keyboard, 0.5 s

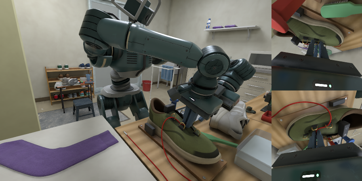R 180 221 366, 1 96 29, -54 -24 80, 5. L 226 209 393, -64 74 -21, 55 24 -80, 16. Base. Camera 1129, 1 31 95, 100 -5 0

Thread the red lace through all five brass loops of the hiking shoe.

R> d9 r1 w5 x5 L> a5 f11 w1
